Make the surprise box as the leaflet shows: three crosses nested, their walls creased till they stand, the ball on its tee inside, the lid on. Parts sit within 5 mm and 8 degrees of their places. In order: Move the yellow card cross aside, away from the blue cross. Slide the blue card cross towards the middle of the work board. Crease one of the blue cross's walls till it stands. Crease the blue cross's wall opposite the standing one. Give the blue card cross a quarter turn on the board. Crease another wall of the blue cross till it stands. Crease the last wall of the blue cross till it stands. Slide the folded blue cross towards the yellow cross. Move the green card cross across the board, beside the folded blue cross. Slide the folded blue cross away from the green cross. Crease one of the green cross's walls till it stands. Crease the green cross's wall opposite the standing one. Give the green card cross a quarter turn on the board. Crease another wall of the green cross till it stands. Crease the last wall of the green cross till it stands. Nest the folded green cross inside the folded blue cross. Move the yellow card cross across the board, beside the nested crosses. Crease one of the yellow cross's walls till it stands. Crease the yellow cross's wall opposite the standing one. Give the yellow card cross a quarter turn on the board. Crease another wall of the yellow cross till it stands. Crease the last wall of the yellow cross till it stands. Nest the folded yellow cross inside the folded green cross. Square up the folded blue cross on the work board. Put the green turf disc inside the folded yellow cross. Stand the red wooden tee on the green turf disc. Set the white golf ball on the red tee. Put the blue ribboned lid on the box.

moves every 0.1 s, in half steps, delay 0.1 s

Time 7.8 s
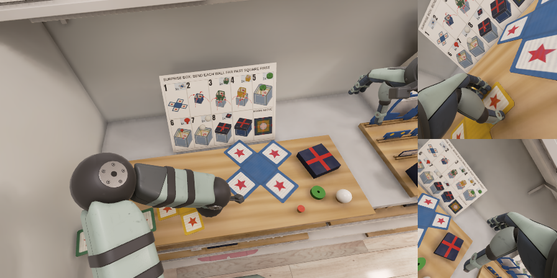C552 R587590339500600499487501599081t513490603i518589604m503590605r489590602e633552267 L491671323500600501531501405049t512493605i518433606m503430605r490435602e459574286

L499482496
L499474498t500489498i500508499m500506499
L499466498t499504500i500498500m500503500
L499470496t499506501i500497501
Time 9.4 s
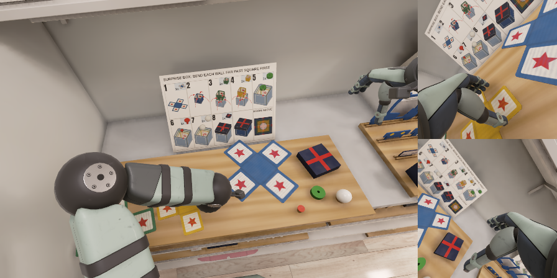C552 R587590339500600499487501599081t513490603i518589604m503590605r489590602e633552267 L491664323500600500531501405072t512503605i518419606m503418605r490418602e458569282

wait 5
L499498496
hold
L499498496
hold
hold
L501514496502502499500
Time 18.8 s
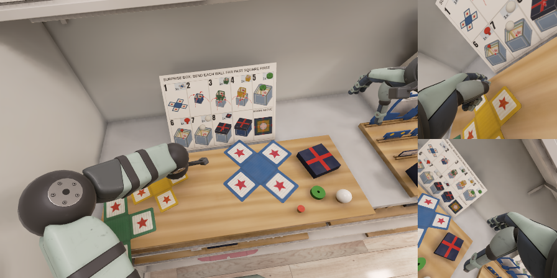C552 R587590339500600499487501599081t513490603i518589604m503590605r489590602e633552267 L465662342500600501550501413000t528433579i525405601m504466555r491469552e446573277

Rt515507502i501506498m500503500 Li500501500
Rt540533497i502517491m500513497r499506498
Rt551559483i503524485m500523493r498518492
Rt534576466i504526479m500529487r497522488
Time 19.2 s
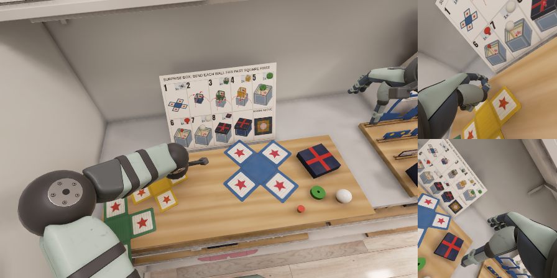C552 R587590339500600499487501599081t527497605i518594602m503593605r489591602e633552267 L465662342500600501550501413000t528434579i524408602m504466553r491468550e446573277

Rt502570461m500523487r497524484
Rt485546473i502510490m500517487
Rt483523486i501503497m501506494r499505496
Rt492506498m501495504r500499500
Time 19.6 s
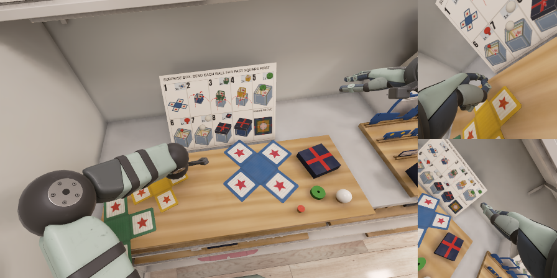C552 R587590339500600499487501599028t555581566i522618585m503626589r486619585e633552267 L465662342500600501550501413000t528435579i524408602m504466553r491468550e446573277

Rt494497506i502492508m500459518r501475514
Rt490489512i502485512m500419501r504433508
Rt483484513i502479515m501418466r505416475
Rt483486509i501486509m502446452r505437454
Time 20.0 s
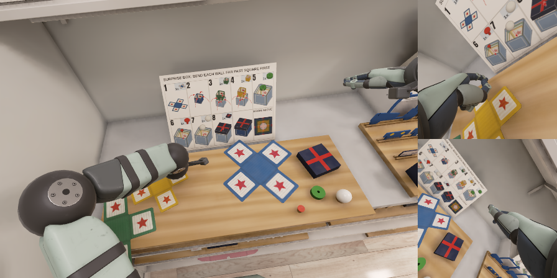C552 R587590339500600499487501599000t544578573i524608594m503567603r488575601e633552267 L465662342500600501550501413000t528435579i524408602m504466553r491468550e446573277

Rt487491506i500490505r502474456
Rt493498499i500493503m500498486
Rt498498501m500500494
R497508499500496500500t499498501i500497501m500500495r500501496 L504500499500504500500
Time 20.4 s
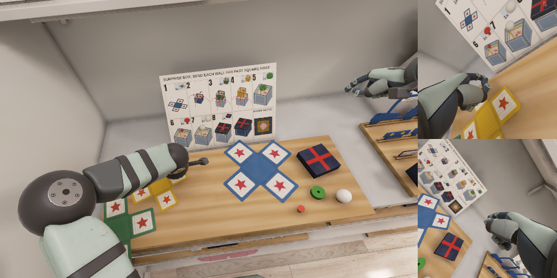C552 R587590339500600499487501599000t528568579i524594601m505533558r492530553e633552267 L465662342500600501550501413000t528435579i524408602m504466553r491468550e446573277

R490550503500478500500t500497501 L520502502500528500500
R483596507503458501500r500501497 L537506505500552500500
R480618509503448503500 L546506506502562499500
R478624509503446503500 L546506506502566499500
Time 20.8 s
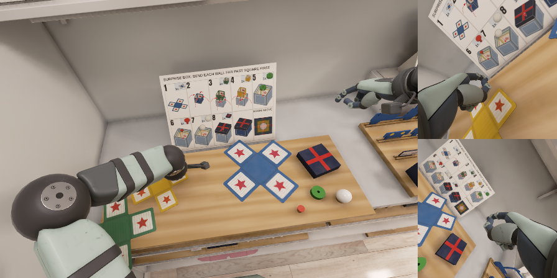C552 R584604340500600500467500594000t528566580i524592602m505533554r492531550e641562270 L470663343500600501526501403000t528435579i524408602m504466553r491468550e442574275

R477624507503446501500 L546508506504566499500e474524490
R477620507503446501500 L544508507504564499500e480526498
R478620509501446502500 L544508505502564499500e491522505
R478620509501446504500 L546506506501566497500
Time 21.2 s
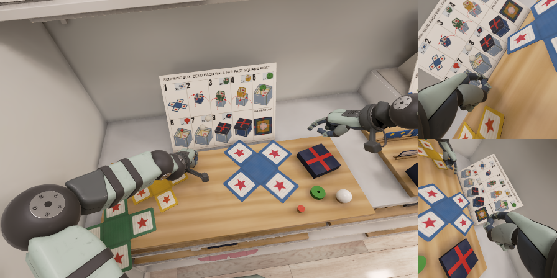C552 R579630343498600501432498573000t528565580i524592602m505533553r492531549e646575277 L480665345501600502477503403000t528435579i524408602m504466553r491468550e438578274

R480622509503446503500 L546508506501566497500
R480620511503448501500e476552554 L546508506502564499500
R478622511503446501500 L546508506502566499500
R478614509503450503500 L546508506501566497500
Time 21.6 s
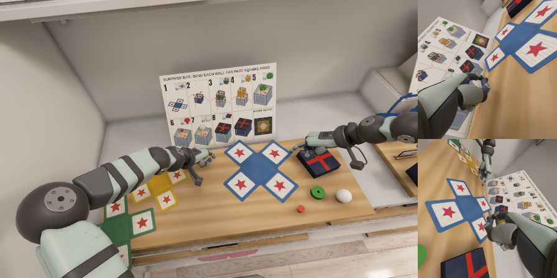C552 R575653345497600501411497545000t528565580i524592602m505533553r492531549e643583285 L489667347502600502439503421000t528435579i524408602m504466553r491468550e440581277

R487568504503470501500 L546508506501564497500
R495522497 L546508504502564499500
R501498496 L547506502502564499500
L545506502502560499500
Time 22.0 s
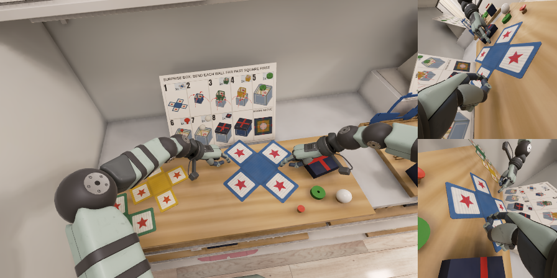C552 R572670346495600501403495522000t528565580i524592602m505533553r492531549e637589293 L500669349504600501409504460000t528435579i524408602m504466553r491468550e449584285

L528504501501538497500
R500498500500500500500
hold
L497498497
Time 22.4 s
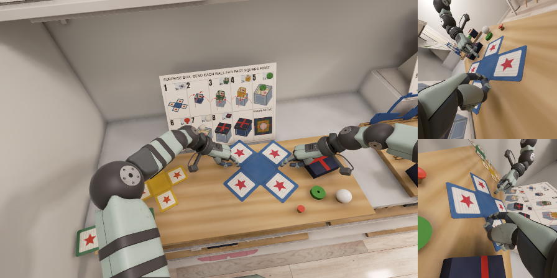C552 R573670346495600501403495523000t528565580i524592602m505533553r492531549e637589293 L506670350505600501401505488000t528435579i524408602m504466553r491468550e457588290

R499498496
hold
hold
R499498496
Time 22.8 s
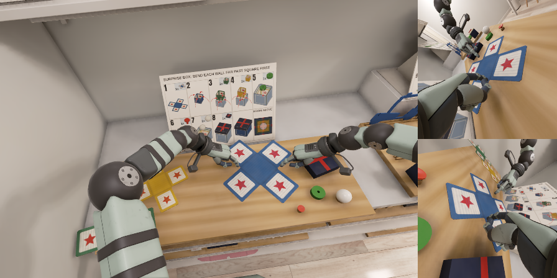C552 R573669346495600501403495523000t528565580i524592602m505533553r492531549e637589293 L506670350505600501401505488000t528435579i524408602m504466553r491468550e457588290

hold
hold
hold
R499510498 L501512504
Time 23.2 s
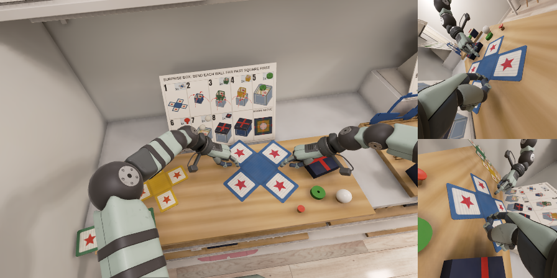C552 R572669346495600501403495523000t528565580i524592602m505533553r492531549e637589293 L506670350505600501401505487000t528435579i524408602m504466553r491468550e457588290

R499520498 L502526508
R499522498 L503528503
R497516499 L502518499
R493506498 L505508496
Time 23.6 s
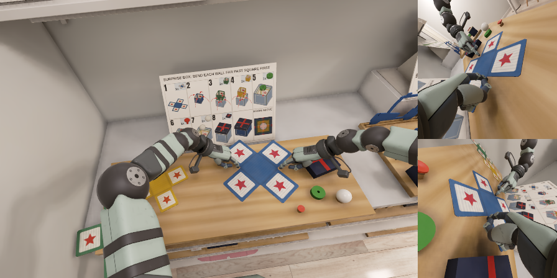C552 R572673346495600501403495523000t528565580i524592602m505533553r492531549e637591294 L506674351506600501401506488000t528435579i525408602m504466553r491468550e459592291

R487504494 L509508495
R480504471500500500500 L501508489i499500500
R475504443 L490510482
R470504428 L486508475499502504500
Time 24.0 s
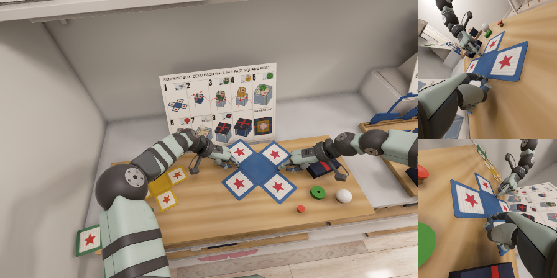C552 R569673341494600502403494523000t528565580i520589603m505533553r492531549e638591292 L506674350507600501401507487000t528435579i522407601m504466553r491468550e457591291

R466504421i503503499e511504490 L483506472i502501501
R463504424e505508496 L483506472i502501501
R461504426i504504499 L484506471i504502501
R459504427 L486506471i505503502
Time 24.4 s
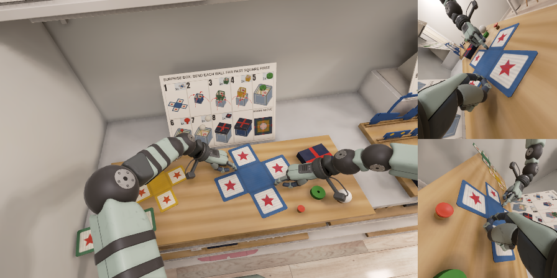C552 R562673326494600502403494523000t528565580i521589603m505533553r492531549e641591290 L503674346506600501401506487000t528435579i520405601m504466553r491468550e454589289

R461502433i505505499 L489504472i505504502
R477492455i505505498 L489494480i506504502e489496493
R499482484499496498500 L493486485i505503501
R530480514500486494500 L507486464499502498500i504503501
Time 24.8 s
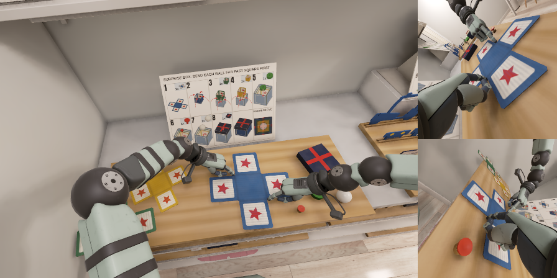C552 R558672317495600501403494522000t528565580i527594601m505533553r492531549e641590289 L501673342505600501401506488000t528435579i526408603m504466553r491468550e451587286

R555486533499476490500 L523490434502500493500
R566490542499470490500i498499500 L527494420502500493500i499499499
R569492543499470490500i497498501 L524496425502500493500i497498499
R569494545500470487500i497498501 L514498453500500494500
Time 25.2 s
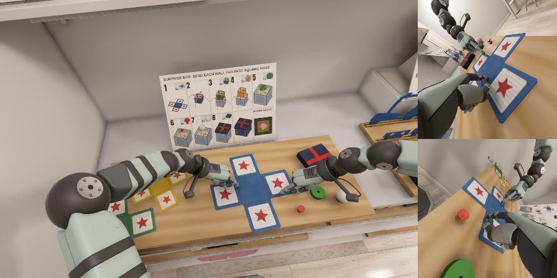C552 R571669325501600500400501502000t528565580i526594601m505533553r492531549e642586288 L506672327510599502401511488000t528435579i526408602m504466553r491468550e444583281

R564494542500472487500i498498501 L505498482i498499500
R538496526500482494500
R511498507499494498500
hold
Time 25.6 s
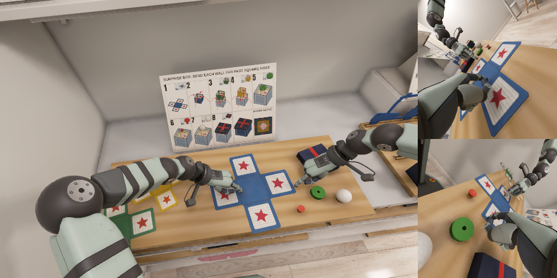C552 R580669332506600501401506488000t528565580i524592602m505533553r492531549e639583290 L507672325512599502401512488000t528435579i524407602m504466553r491468550e443583280

hold
hold
hold
R504508511500490500500 L508510487500490500500
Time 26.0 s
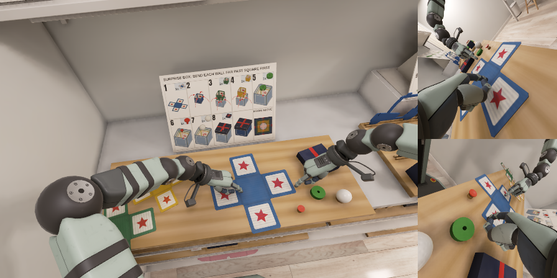C552 R580669332507600501401507488000t528565580i524592602m505533553r492531549e638583290 L507671325512599502401512488000t528435579i524407602m504466553r491468550e443583280

R509514520500482500500 L515518476500484500500
R504514513502488499500 L511520482500488500500
R501510504502496499500 L504516492
R501506497 L501512496i500499499
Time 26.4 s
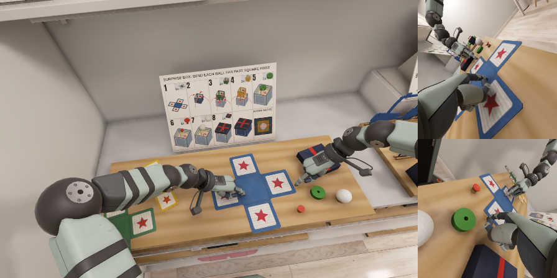C552 R581672335507600502402507480000t528565580i524592602m505533553r492531549e635584293 L509675322513599503403513480000t528435579i524406602m504466553r491468550e442584280

L499510496
hold
Ri501500500 Li501503501
R499502498500500500500
R492508496498500507500 L501508497i501504501
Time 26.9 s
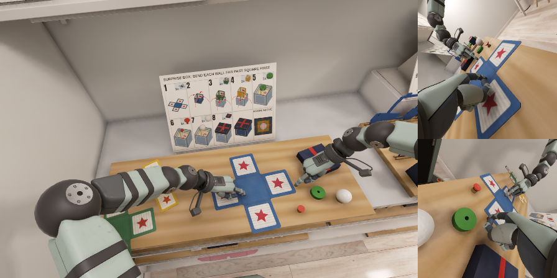C552 R581672335506600502402506479000t528565580i524592602m505533553r492531549e635584293 L509675322513599503403514480000t528435579i524405601m504466553r491468550e442585280

R485510494497500511500
R488510495498500507500
L499510496i500504501
R495502497i500504499 Li500504502
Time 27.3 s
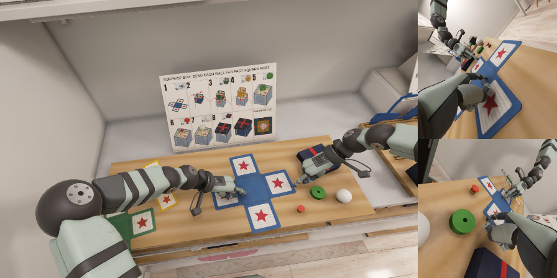C552 R579672334499600500402499479000t528565580i525589603m505533553r492531549e636587293 L510675322514599503403514480000t528435579i524407601m504466553r491468550e442585280

R497496497
R497490497500500500500i500506498 Li500506503
R497482497501500504500 Li500504502
R495476497499500504500
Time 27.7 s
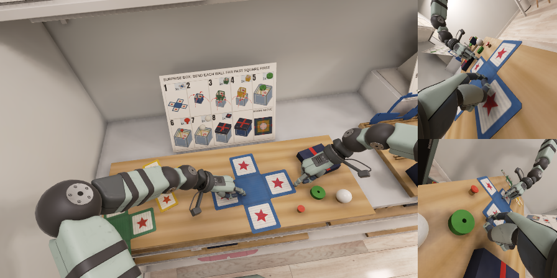C552 R579671334499600500402499479000t528565580i524589603m505533553r492531549e637586292 L509675322514599503403514480000t528435579i525407601m504466553r491468550e442585280

R493474498500500506500 Li499504502
R489474497497500511500i501507497 Li499504502
R486474496495500518500i501508497e517518493 Li499505502
R482474495496500520500
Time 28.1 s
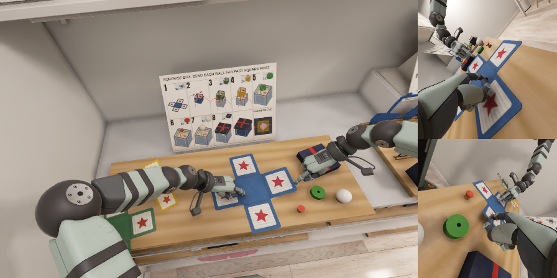C552 R578667334494600499402494479000t528565580i524588603m505533553r492531549e638586291 L509675322514599503403514480000t528435579i524407602m504466553r491468550e442585280

R477474495496500520500
R463470491498500513500i501510496
R452468488498500507500i500509496
R444468489i500506497
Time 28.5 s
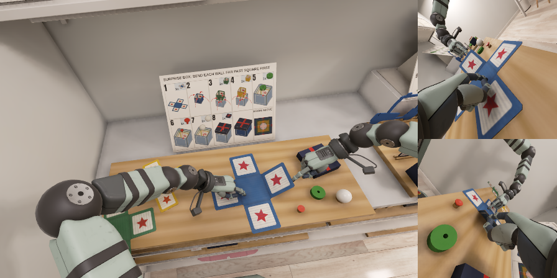C552 R572660333480598496404480480000t528565580i525595601m505533553r492531549e640588290 L510675322514599503403514480000t528435579i524407602m504466553r491468550e442585280

R437474487500500500500i500503498
R432478484503500489500i500503499
R430484485505500477500i500499501 Li500506502
R436504489507500475500i500497501
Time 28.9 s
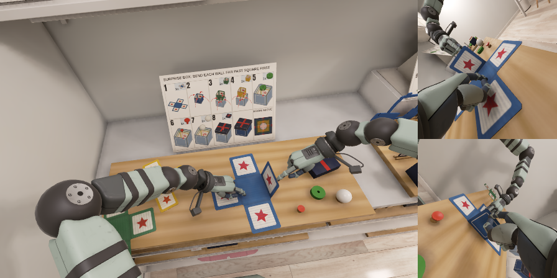C552 R558655330486599497403485479000t528565580i525600599m505533553r492531549e633583294 L510675322514599503403514480000t528435579i524407602m504466553r491468550e442585280

R450528495507502475500
R470548497503502484500i500497501
R489558497 L496508495i499507503
R508556499500500506500e504542511 L492496494499500509500
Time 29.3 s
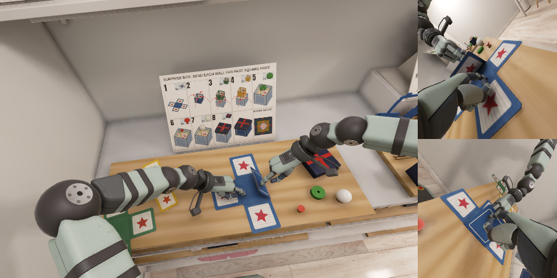C552 R549662329500600500402500480000t528565580i525596600m505533553r492531549e623583300 L509675322514599503403514480000t528435579i525406601m504466553r491468550e442585280

R520546502499498511500i500498501e518546505 L480484492
R518532503499500511500i499498501e517534501 L464482486498500513500
R510518499499500509500i499497501 L448484483499500515500i500503501
R505510496498500507500i499497501 L442486483497500516500i501497498
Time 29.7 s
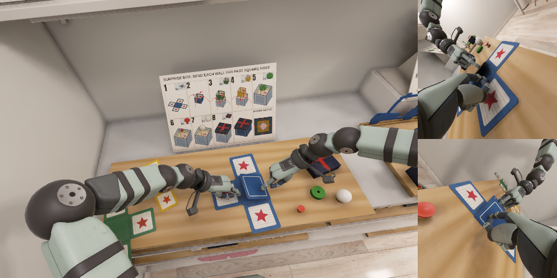C552 R552671330493600499402493480000t528565580i524595601m505533553r492531549e627590300 L504672321507600502402507479000t528435579i523413604m504466553r491468550e440579276

R503510497499500504500i500496502 L442488483496500514500i501495498e486480475
R502508499 L442492483497502511500e481486475
R502504499501500502500 L439496486497502511500i500497499e484488476
R500504500 L437496487499500511500
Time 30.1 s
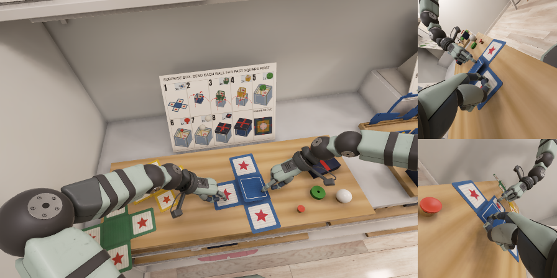C552 R552673329490599498403490479000t528565580i524593602m505533553r492531549e628592300 L490670317498600500402498480000t528435579i524408602m504466553r491468550e436575270

L441498488499500509500
R501504497 L466504492
Ri499497501 L493510498
L504512501
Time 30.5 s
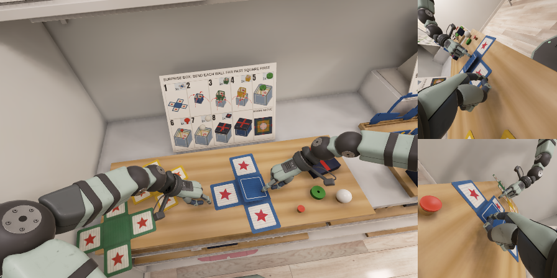C552 R552673329489599498403489479000t528565580i524593602m505533553r492531549e628592300 L480671315493600499402493480000t528435579i524408602m504466553r491468550e434574267

L504510499
Ri499497501
L501504497
hold
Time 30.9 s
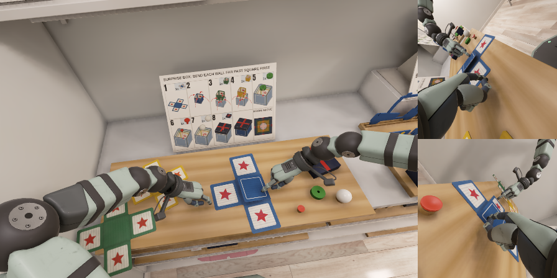C552 R552673329489599498403488479000t528565580i524593602m505533553r492531549e628592300 L481672315494600499402493480000t528435579i524408602m504466553r491468550e434575268

Ri499496501
L503504497
R499506498 L508508498501498496500
R497508499 L514510498503498489500
L512510498
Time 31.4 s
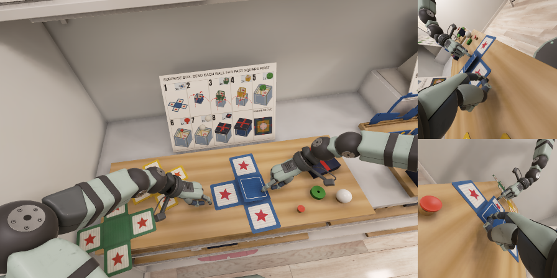C552 R552673329488599498403488479000t528565580i524593602m505533553r492531549e628592300 L482673315499600500402499479000t528435579i524410603m504466553r491468550e433577267

Ri499496501 L506508500499500498500i500497499
L504502499i500497499
L504496499501500502500i500496499
Ri499495502 L502488499502500499500
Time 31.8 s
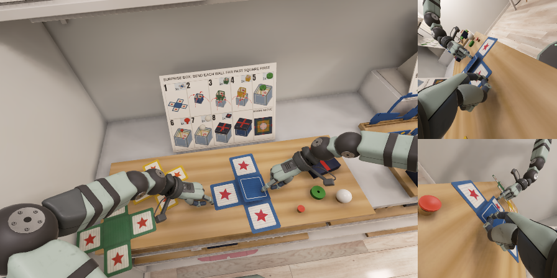C552 R552673330488599498403488479000t528565580i525592601m505533553r492531549e628593300 L483673315500600500402500479000t528435579i524409603m504466553r491468550e432578267

L502482499
Ri498495502 L504476499501500497500i500496498
Ri498495502 L506474500501500496500
L507474502503500489500
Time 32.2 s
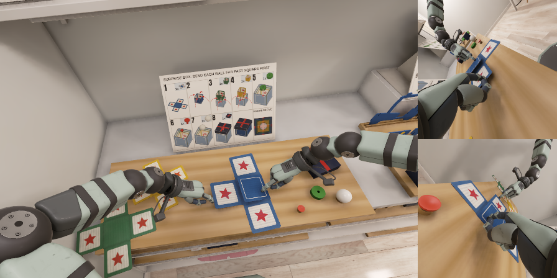C552 R552673330488599498403488479000t528565580i525592602m505533553r492531549e628593300 L484669315502600501402502479000t528435579i524409603m504466553r491468550e432576266

L509476501504500480500i501495498
L513476502504500480500i501494498
L515478501503500482500
L504482499502498493500
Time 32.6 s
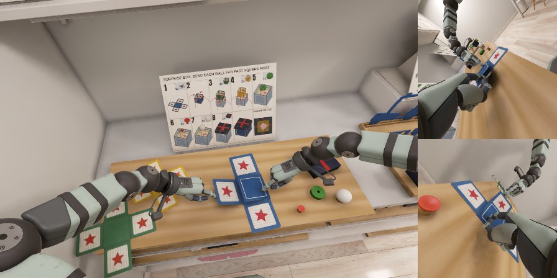C552 R552673330488599498403488479000t528565580i524592602m505533553r492531549e628593300 L487663316517599504404517480000t528435579i524407602m504466553r491468550e428578261

Ri499496502 L488490495499498504500
L477506495499500509500i500498499
L475522493499502509500i500502501
L484520495i500504501
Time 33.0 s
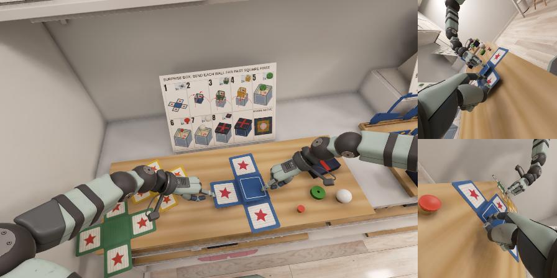C552 R552673330488599498403488479000t528565580i524593602m505533553r492531549e628593300 L483664315512599503403513479000t528435579i525404600m504466553r491468550e428577260

Ri499495502
hold
hold
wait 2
R502494499 L494526500499498503500
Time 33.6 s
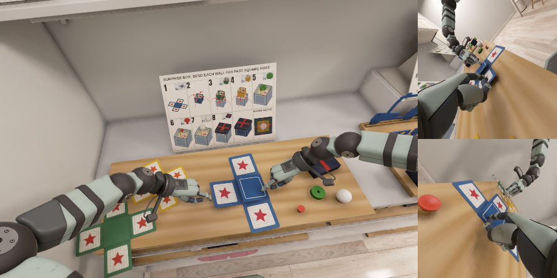C552 R552673330488599498403488479000t528565580i524594602m505533553r492531549e628593300 L482665315512599503403512480000t528435579i525408602m504466553r491468550e428578260

R504482501 L489550499
R511478503i500496501 L493542498499500503500
R523480499i500496501 L499518498
R536488476502498493500i501500499 L503504497
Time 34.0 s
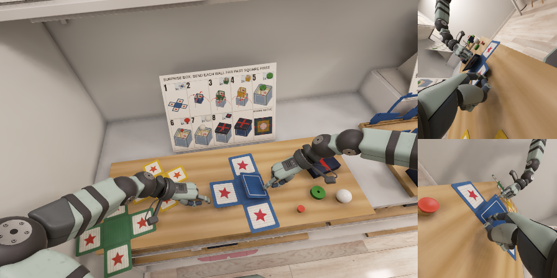C552 R553670330489599498403489479000t528565580i523588604m505533553r492531549e630590298 L480673315510599502403510479000t528435579i525408602m504466553r491468550e428581264

R545498450503498489500i501504499
R539504424i501505498
R518506412
R478508425
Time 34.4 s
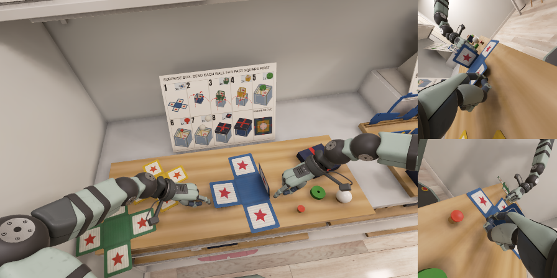C552 R561670318494600499402494479000t528565580i524591602m505533553r492531549e638587291 L480673315510599502403510479000t528435579i525408602m504466553r491468550e428581264

R447510448
R455512472e476512523
R483512493
R499512498
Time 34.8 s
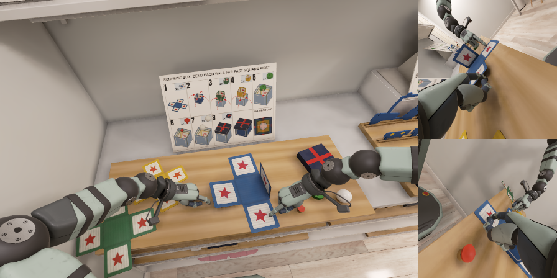C552 R554672309495600499402495478000t528565580i524592602m505533553r492531549e635589294 L480673315510599502403510479000t528435579i525408602m504466553r491468550e428581264

R503510497
hold
hold
hold
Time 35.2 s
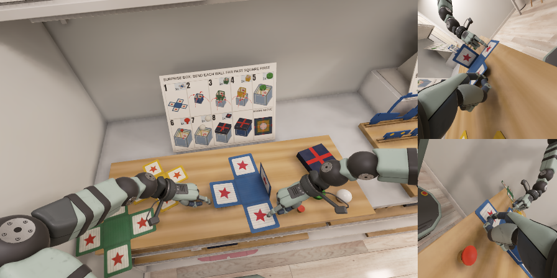C552 R554673309494600499403493479000t528565580i524593601m505533553r492531549e635590294 L481673315510599502403510479000t528435579i525408602m504466553r491468550e428581264

hold
Ri500498501 L511502501501500496500
L520498502502500493500
L520474502
